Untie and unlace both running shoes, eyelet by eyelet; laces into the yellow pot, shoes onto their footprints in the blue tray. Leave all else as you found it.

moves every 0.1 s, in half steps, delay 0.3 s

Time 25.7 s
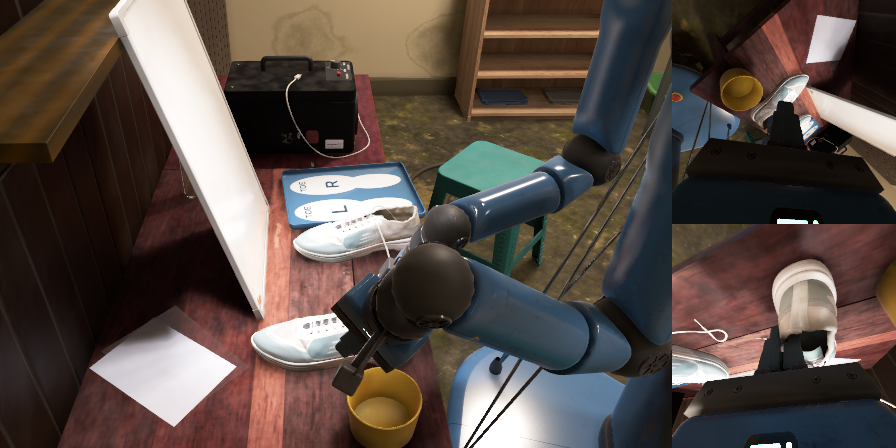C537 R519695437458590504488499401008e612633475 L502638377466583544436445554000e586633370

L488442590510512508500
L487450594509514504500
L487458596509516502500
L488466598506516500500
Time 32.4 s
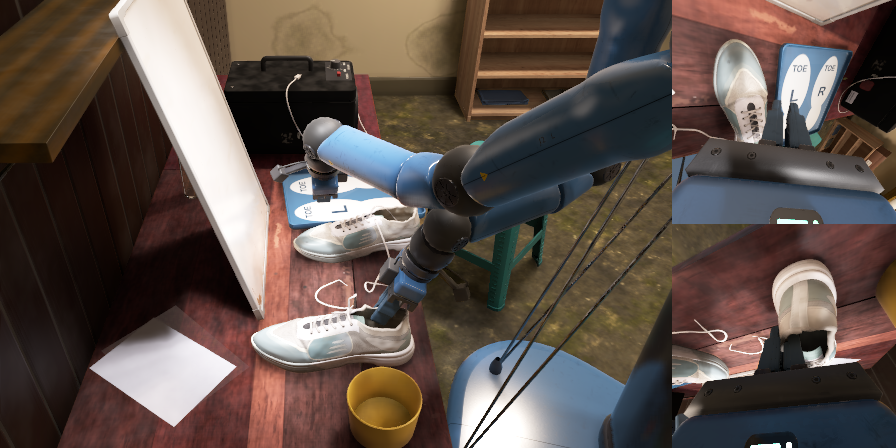C537 R519695437458590504488499401008e612633475 L493674503501586551490450586010e544611414

L514498393492508475500
L514500393492508475500
L515500395491508473500
L517500395491508473500
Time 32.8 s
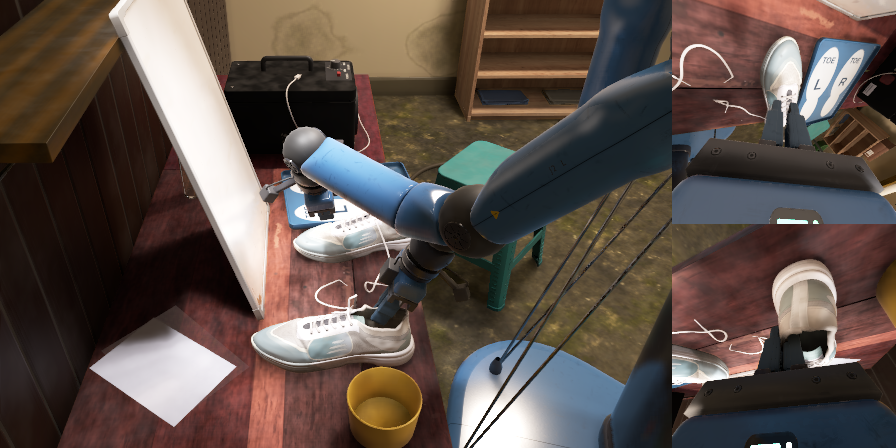C537 R519695437458590504488499401008e612633475 L496672480519587545486457589010e545618402

L519504394494506475500
L523510395496504476500
L528514400496504476500
L531518403499500480500
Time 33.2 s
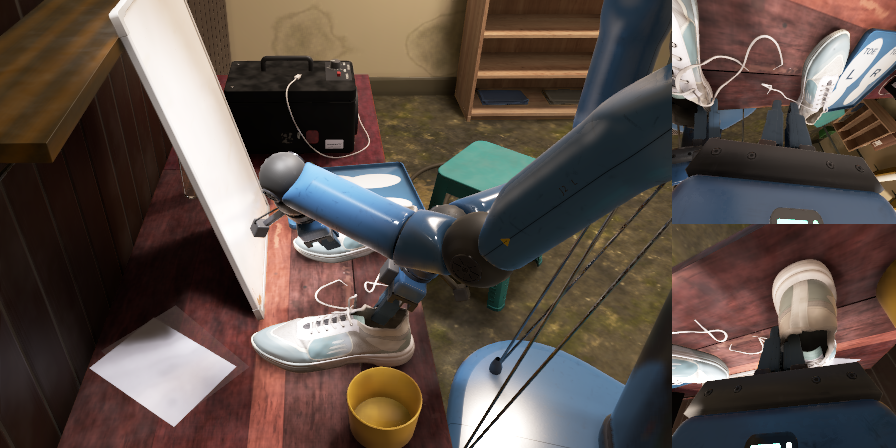C537 R519695437458590504488499401008e612633475 L500672454539584539483465592010e546621392

L532518407502496485500
L531518418502492491500
L522514439503492497500
L515508461502494501500
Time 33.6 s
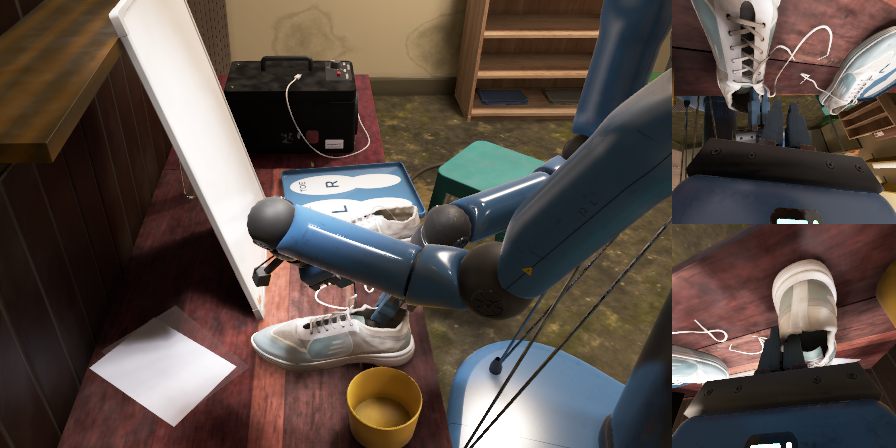C537 R519695437458590504488499401008e612633475 L507676433548578540477467592010e552626382

L506504482500496502500
hold
hold
hold
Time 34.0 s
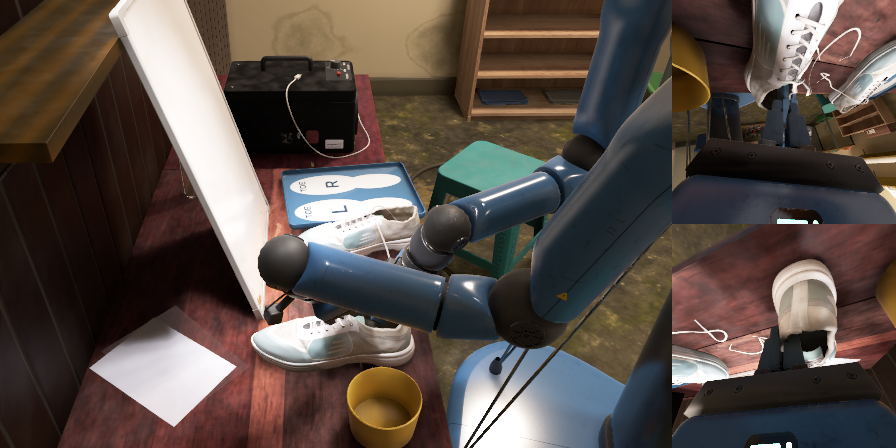C537 R519695437458590504488499401008e612633475 L509677426546577544473465590010e559629377

hold
L500510502498500492500
L500520502497500486500
L499526502497502486500
L494528501498502490500
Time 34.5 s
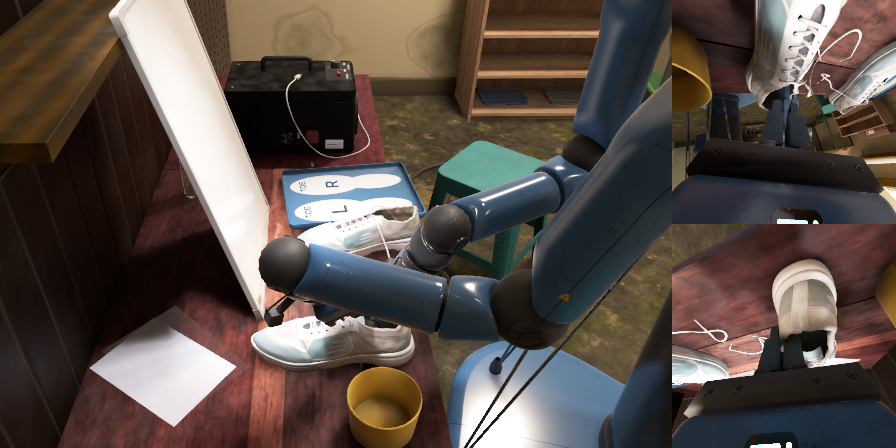C537 R519695437458590504488499401008e612633475 L509678426548576543472467590010e557629377

L490524501499502494500
L489518499
L487514497
L485510498
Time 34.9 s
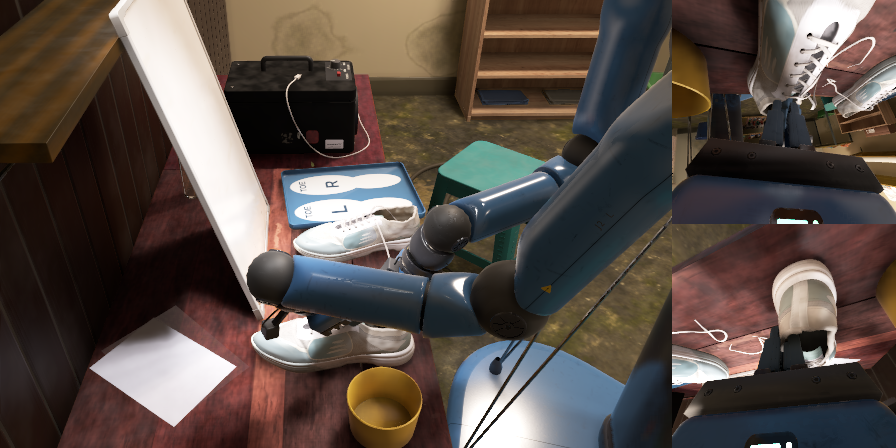C537 R519695437458590504488499401008e612633475 L508684426555573541471471591010e551626379

L481506499
L481506499
L487508499
L496506501
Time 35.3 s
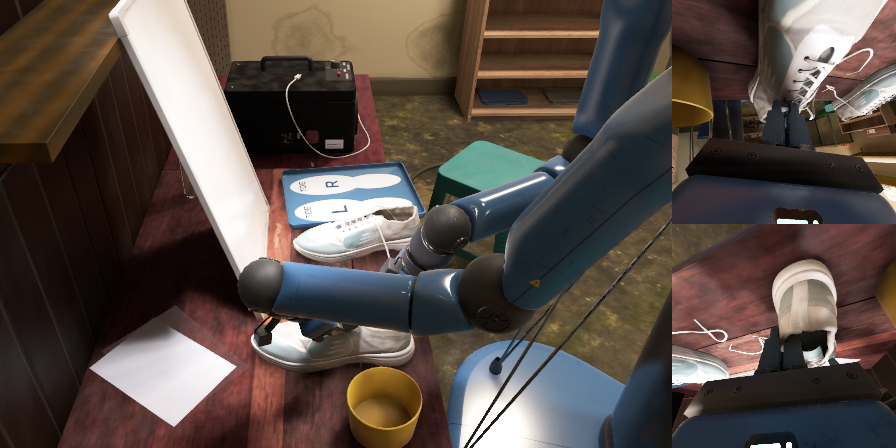C537 R519695437458590504488499401008e612633475 L505686426555573541471471591010e547625380

L498506500
hold
hold
L500506500500500500490
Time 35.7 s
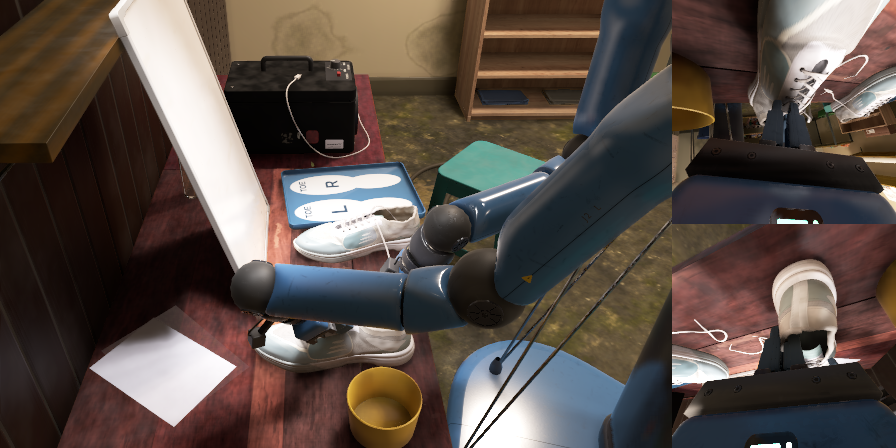C537 R519695437458590504488499401008e612633475 L504687426555573541471470591010e545624380

hold
hold
hold
L502506500
hold
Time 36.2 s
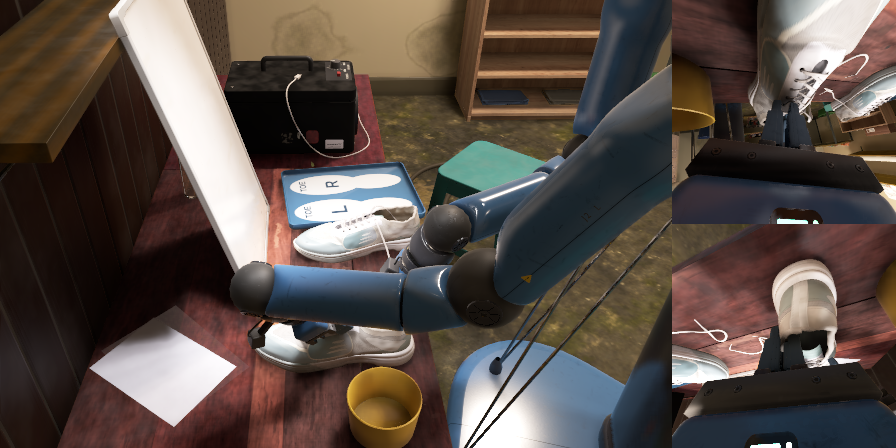C537 R519695437458590504488499401008e612633475 L503687426555572542472469591001e545624380

L503500503
L503486512
L502478522
L497484530
L497492528
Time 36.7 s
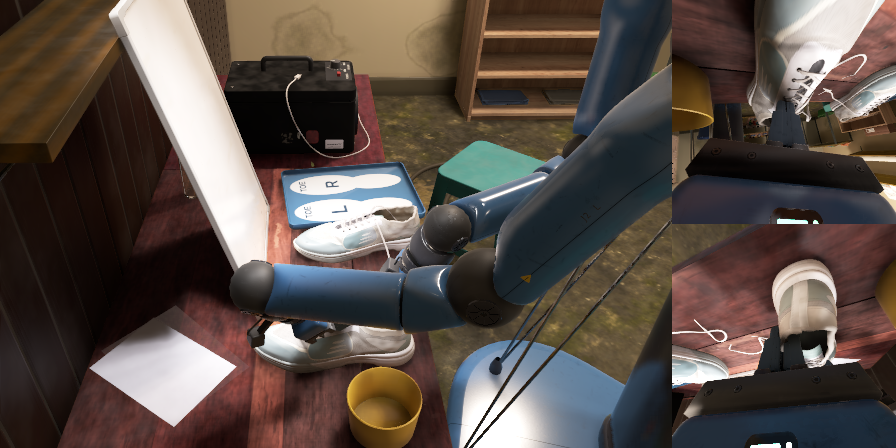C537 R519695437458590504488499401008e612633475 L504686427555573541471470591000e546624381

hold
hold
hold
hold
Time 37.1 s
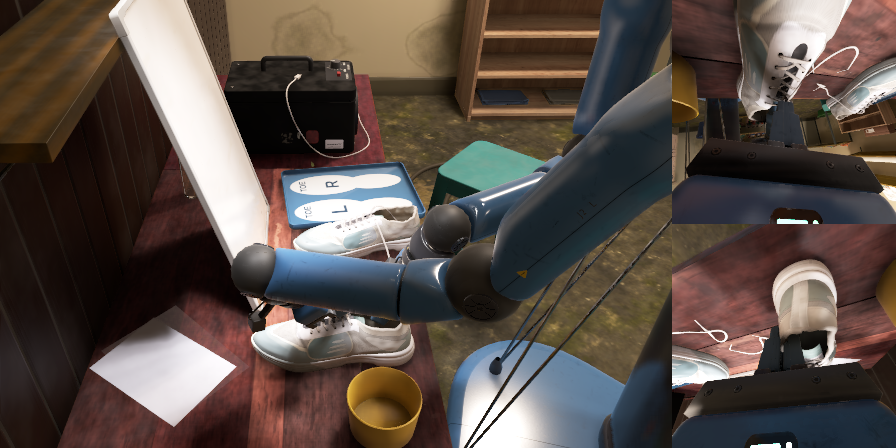C537 R519695437458591504488499401008e612633475 L503684432555573541472471591000e545623383

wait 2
L500500500500498500510
hold
L500500500500500500500
hold
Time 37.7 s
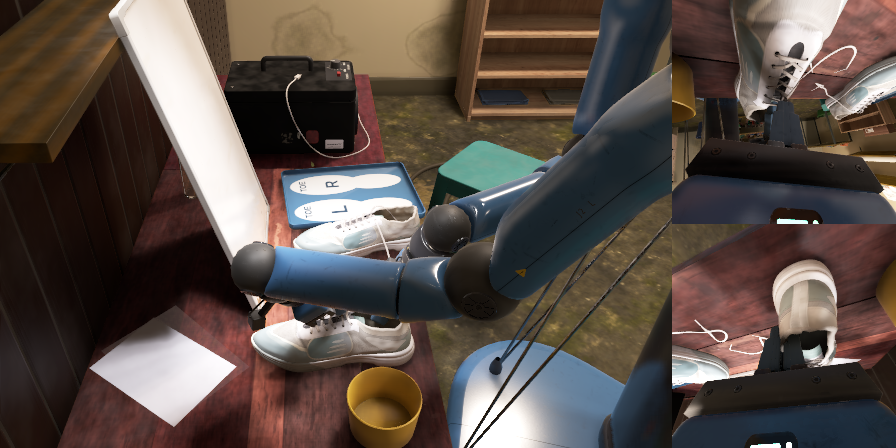C537 R519695437458591504488499401008e612633475 L503684432555573541471470591000e545623383

hold
hold
L504492499
L515474492
L522476482
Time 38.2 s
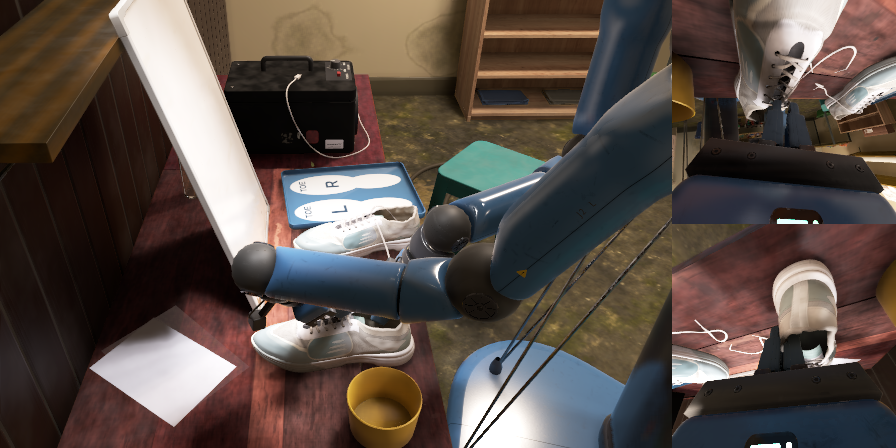C537 R519695437458590504488499401008e612633475 L503684432555573541471470591010e545623383

L526504471
L520524472
L504526484
L493522496
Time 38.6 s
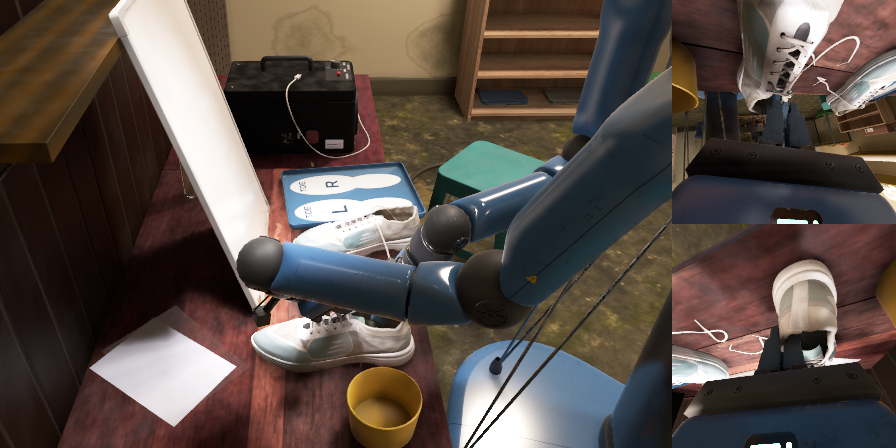C537 R519695437458590504488499401008e612633475 L508681428555573541471470591010e551626380

L485516500
L481512499
L479508499
L483506498
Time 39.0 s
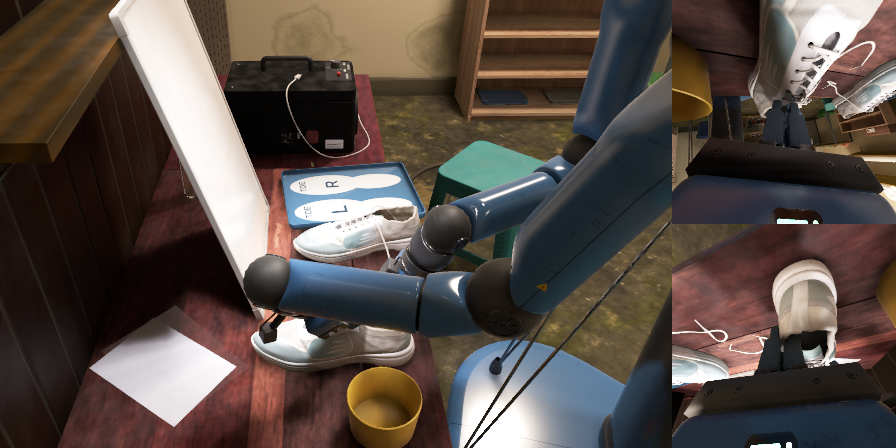C537 R519695437458590504488499401008e612633475 L507685426555573541471470591010e550626380

L490506501
L498506500
hold
hold
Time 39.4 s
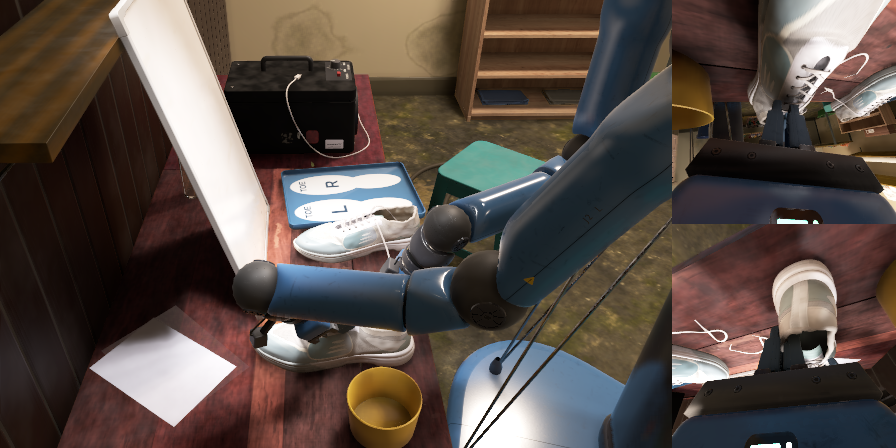C537 R519695437458590504488499401008e612633475 L504687426555573541471470591010e545624380

L500504500498500500490
hold
L500504502500500500500
hold
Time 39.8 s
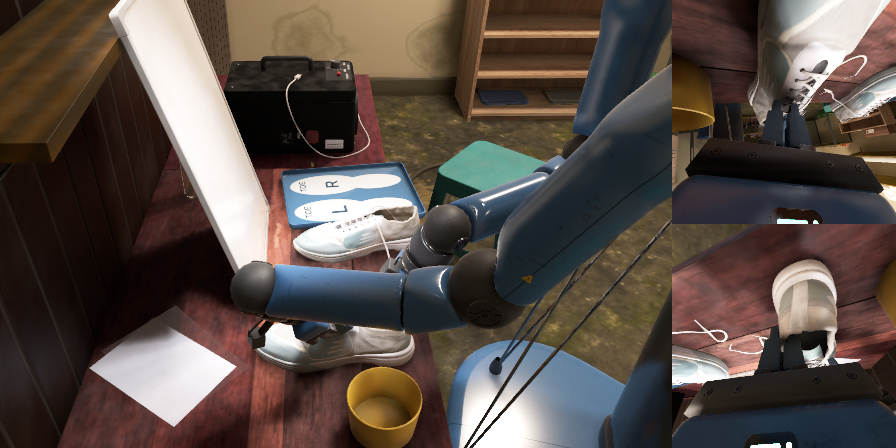C537 R519695437458590504488499401008e612633475 L504687426555573541471471591010e545624380

hold
hold
L500500502
L498488509
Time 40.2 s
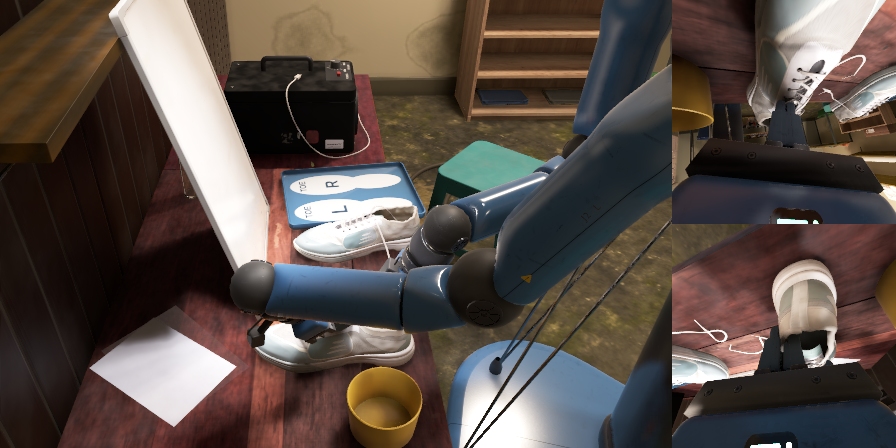C537 R519695437458590504488499401008e612633475 L503687426555573541471470591001e545624380

L489480523
L477484539
L470490545
L474492537
L484494525
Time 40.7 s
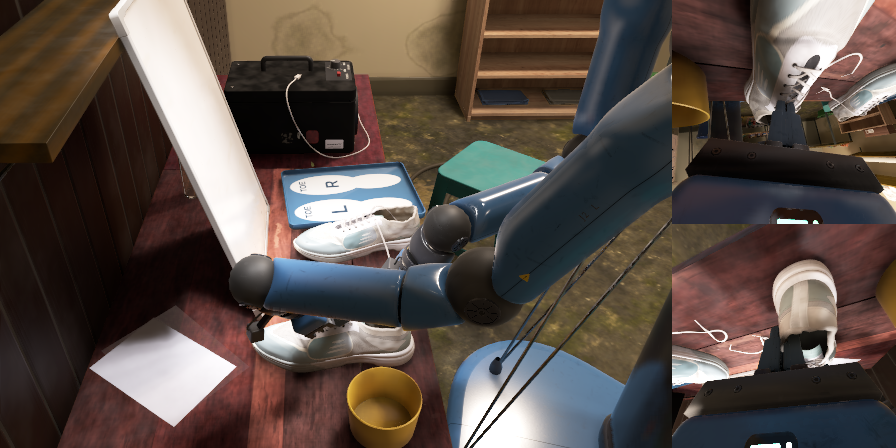C537 R519695437458591504487499401008e612633475 L501685431555573541471471591001e542622383

L491498513
hold
hold
L498498500
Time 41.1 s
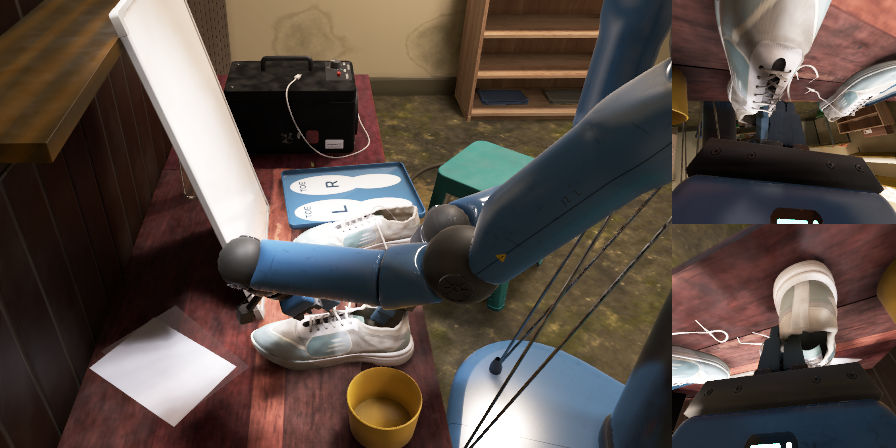C537 R519695437458591504487499401008e612633475 L498683436555573541471471591000e537618386

hold
hold
L498500500500500502519
hold
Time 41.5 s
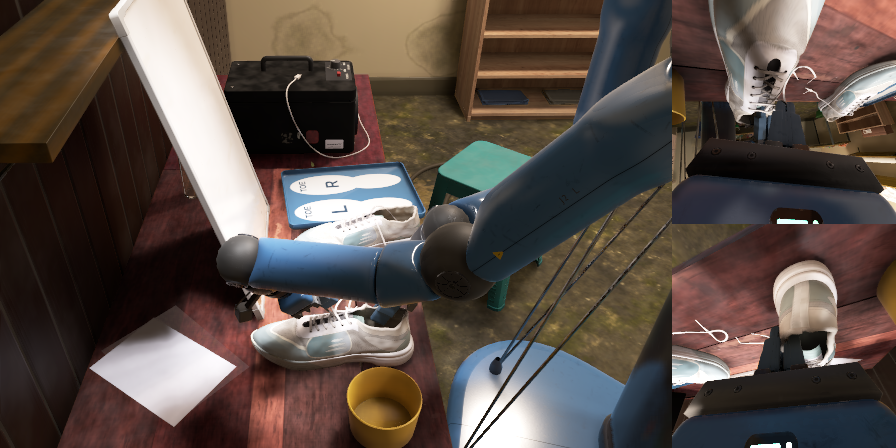C537 R519695437458591504487499401008e612633475 L497683436555573541471471591000e537618386

hold
hold
hold
hold
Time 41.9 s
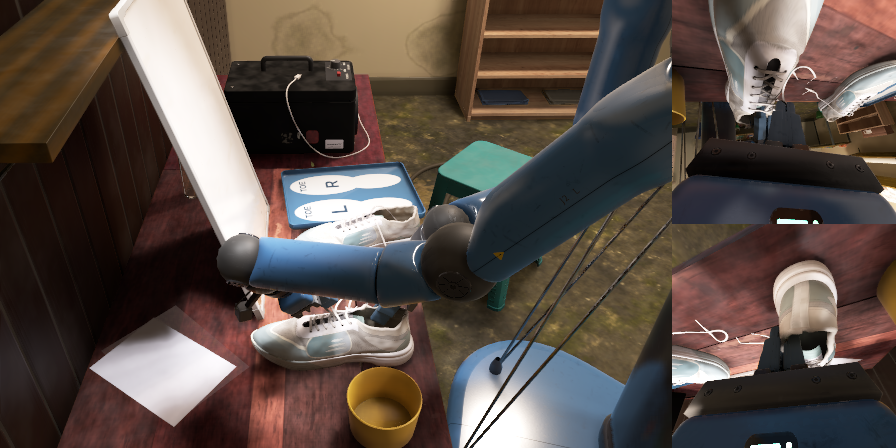C537 R519695437458591504487499401008e612633475 L497684436555573541472471591000e537618386

L502500500
L502484501
L504460501
L526466481
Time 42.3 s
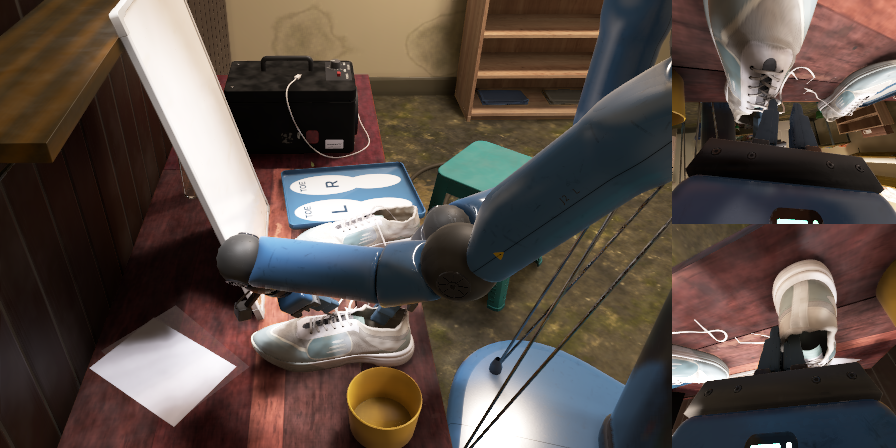C537 R519695437457590504488499401008e612633475 L497683436554573541472470591019e538619386

L553494456500498500500
L558510450500496502500
L546508460501496506500
L525506477
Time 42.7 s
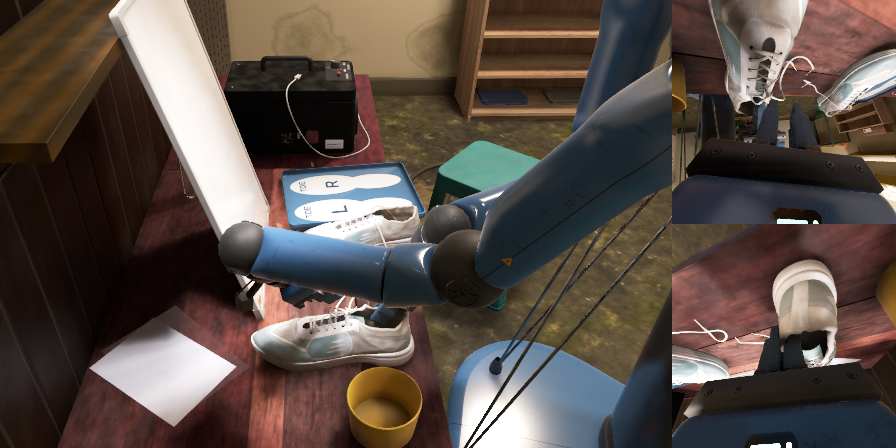C537 R519695437457590504488499401008e612633475 L501678434554574541471470591019e547624382

L511504493
L502500500500500500500
L500500500
L500502500500500500491
